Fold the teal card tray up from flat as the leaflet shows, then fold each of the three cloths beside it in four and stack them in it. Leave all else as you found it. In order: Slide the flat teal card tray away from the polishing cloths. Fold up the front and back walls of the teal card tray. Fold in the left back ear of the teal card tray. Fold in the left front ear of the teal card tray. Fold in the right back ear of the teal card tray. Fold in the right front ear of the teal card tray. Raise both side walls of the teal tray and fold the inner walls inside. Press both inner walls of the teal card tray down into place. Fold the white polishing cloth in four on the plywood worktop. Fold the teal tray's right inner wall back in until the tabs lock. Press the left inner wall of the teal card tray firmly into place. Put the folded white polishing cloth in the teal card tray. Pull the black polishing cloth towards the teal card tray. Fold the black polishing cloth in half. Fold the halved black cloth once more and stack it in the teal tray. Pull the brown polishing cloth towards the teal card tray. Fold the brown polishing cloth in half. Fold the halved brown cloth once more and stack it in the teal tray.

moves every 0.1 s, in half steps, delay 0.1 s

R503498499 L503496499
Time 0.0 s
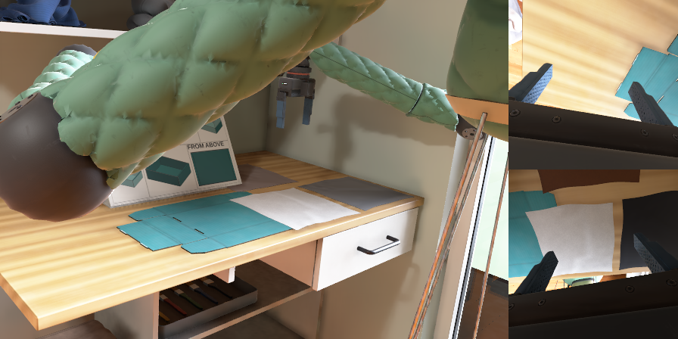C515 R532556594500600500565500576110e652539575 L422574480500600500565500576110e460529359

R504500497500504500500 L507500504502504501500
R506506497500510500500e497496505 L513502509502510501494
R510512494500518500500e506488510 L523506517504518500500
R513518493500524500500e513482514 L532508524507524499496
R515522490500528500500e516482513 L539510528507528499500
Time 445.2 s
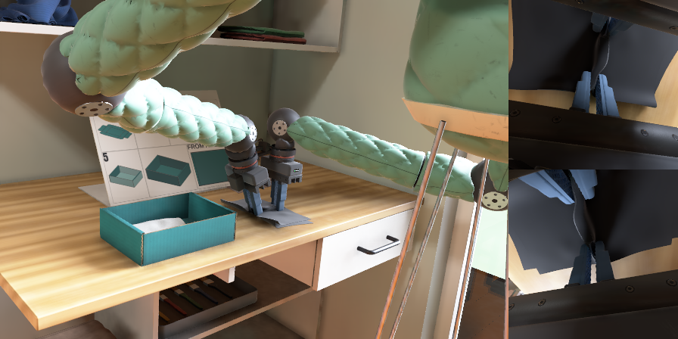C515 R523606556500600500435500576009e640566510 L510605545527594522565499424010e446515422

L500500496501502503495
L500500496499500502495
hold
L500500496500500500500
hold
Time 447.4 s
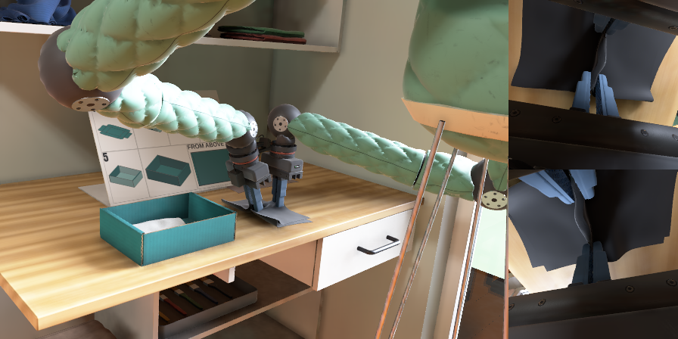C515 R523603556500600500435500576003e640566511 L510602545526594522564500423009e445513423

R499470497 L500470496
R501470498 L499472497
R501474498 L499474497
R501484498
L499492497
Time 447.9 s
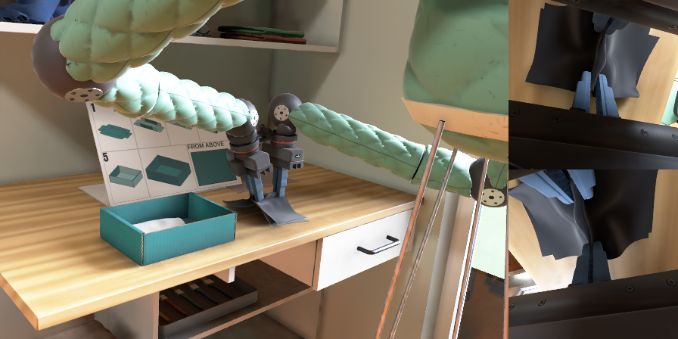C515 R523596556500600500435500576003e640565513 L510595545526594522564500423009e442510422

hold
hold
R502488496 L500488496
R502478496 L500478496
R501468498e483498507 L499468497
R499462497e483496511 L499464497
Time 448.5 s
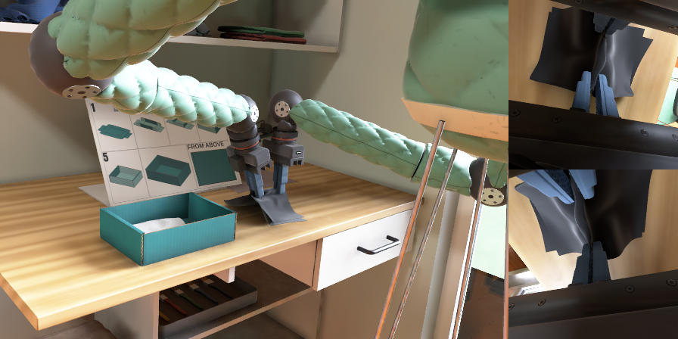C515 R523594556500600500435500576003e640565513 L510593545526594522564500423009e442509422

R499460497e491484529 L500460496
R500460500e501470548 L502460496
R501458498e505464557 L501458498
R501458498e505460557 L500458496
R500460496e505460555 L502460492
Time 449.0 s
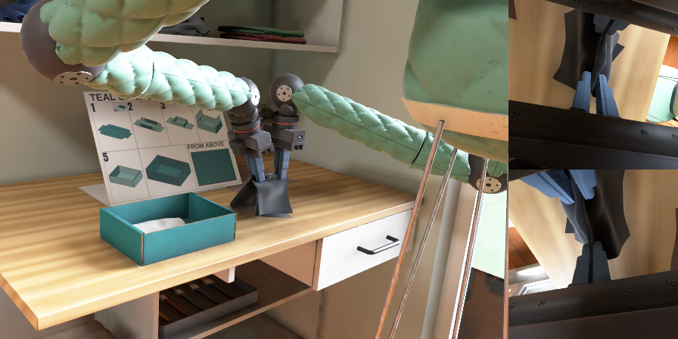C515 R523584556500600500435500576003e641560521 L509583545526594522564500423009e439504422

R499458493e504458556 L500458491
R499460488e503460554 L498460487
R499458488500498500500e499458552 L498460487500498500500
R499460486e498458549 L497462485
R497462485e495458547 L498462483
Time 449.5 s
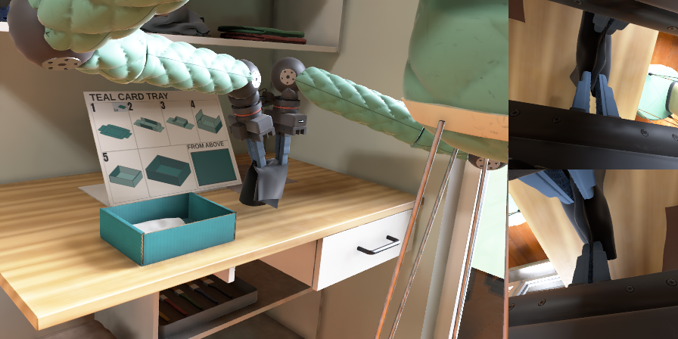C515 R523574555500600500435500576003e644549535 L509573543526594522565500424009e436500421

R494462481e491458545 L494464481
R493464480e490456544 L494466478500500500500
R493468476e489458542 L491468475
R493468476500498500500e486462538 L492470473
R494474478e486470531 L494476478
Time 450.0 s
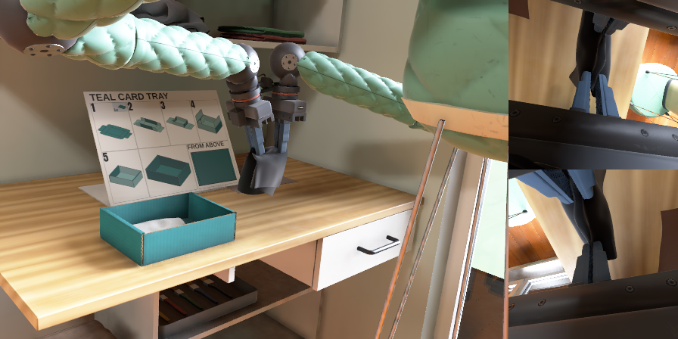C515 R521565549500600500434500575003e644536548 L507564537526594523565500424009e431495416

R496482486e486478522 L495482484
R498490492e489488512 L499490490
L500494496
hold
hold
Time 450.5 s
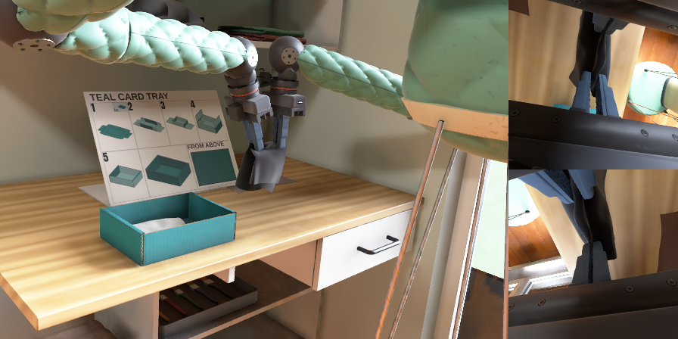C515 R520563548500600500434500575003e644532551 L507562536526594522565500424009e430494415

L500496496
hold
hold
hold
hold
R501494485e493488512 L502494483500498500500
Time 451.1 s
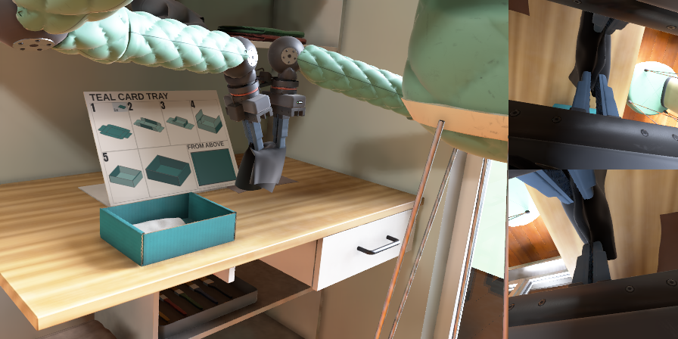C515 R520563548500600500434500575003e644532551 L507562536526594522565500424009e429494415

R503490470e493476521 L504492468
R505488453e491484513 L503488452
R505486441500498500500e489486512 L502488442
R502486437e484482516 L500488436500498500500
R499488438498498499500e479492509 L498490436
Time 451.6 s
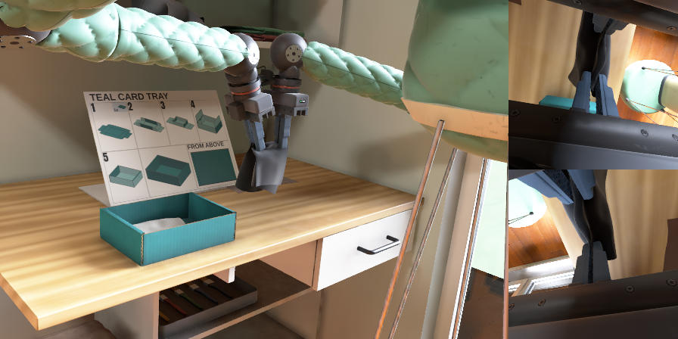C515 R521561538500600501433500575003e644528554 L507560526526594523566500425009e426493408

R497492439498498499500e475500505 L498490437
R497492439e473490513 L497492439
R495492438e469494511 L494494440499498502500
R493494437500498500500e463506501 L490494438
R489496437e458498507 L487496436
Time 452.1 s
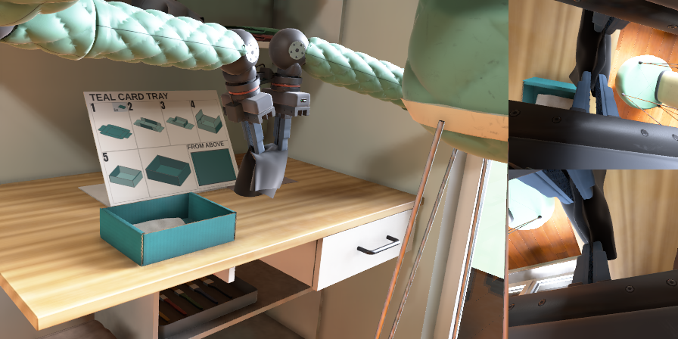C515 R519559522500600500433500574003e639525557 L506558510525594524568500426009e421492396

R485496440e455494508 L486496438
R483498439e454508498 L483498439
R484500437e450506500 L481500438498500499500
R483502439e446494507 L482502440
R481502442 L482502440
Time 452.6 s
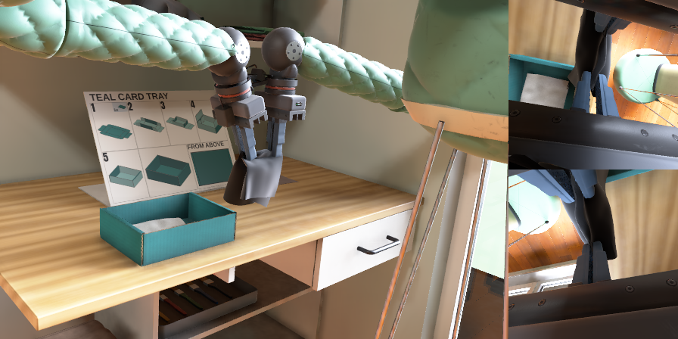C515 R515559506500600500432500573003e629526558 L502558494525594523568500426009e417491381

R479504443 L479504443
R477504442e440510493 L475506441e490490442
R472504446e435492503 L470506445e490486442
R469506449e435500494 L467506448e493488442
R464508449e437516482 L463508450e496490441
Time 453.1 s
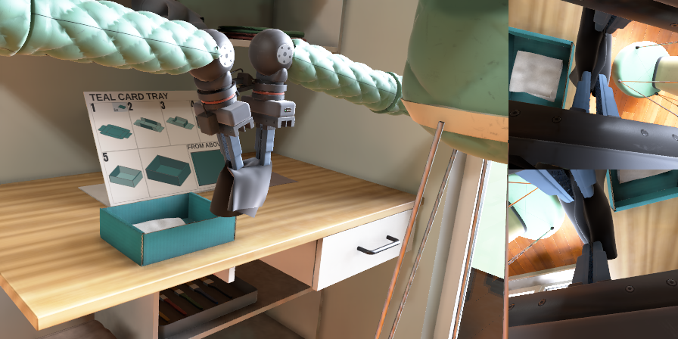C515 R509561492500600500432500573003e615527557 L495560480526594523568500426009e414489365

R463510450 L463510450e496490441
R462512452e437512482 L462512452
R465514456e435490494 L463514455
R465518460e440490493 L466518459
R466526466e452506483 L469526465
